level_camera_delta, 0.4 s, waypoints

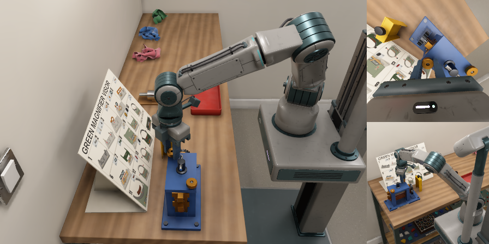R -45 657 639, 0 100 0, 69 0 -72, 28. Base. Camera 1684, -1 65 76, 100 2 0

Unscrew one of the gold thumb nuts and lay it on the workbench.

R501500500500450500472 B500500500
